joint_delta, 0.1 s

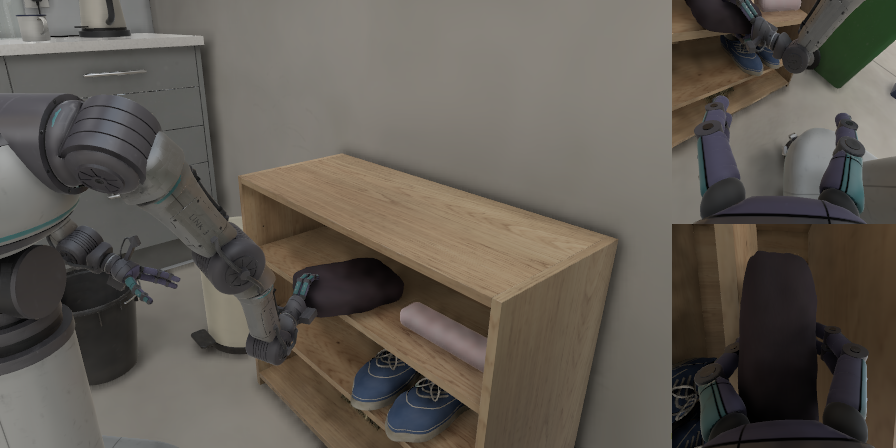R joints 37 21 42 28 -27 81 -10, 383 -335 468, 94 -32 13, -9 14 99, 48, tips 0 -34 95, 8 26 97, -8 25 97. L joints 74 11 42 80 51 -29 -60, 270 -71 513, -10 -90 -42, -98 2 18, 83, tips 0 50 96, 8 -49 97, -8 -49 97. Torso joints 65. Camera -496 -503 978, 91 13 -38, 13 -99 -2

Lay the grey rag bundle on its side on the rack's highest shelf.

R503503499507500503498523t500488500i500514500m500515500
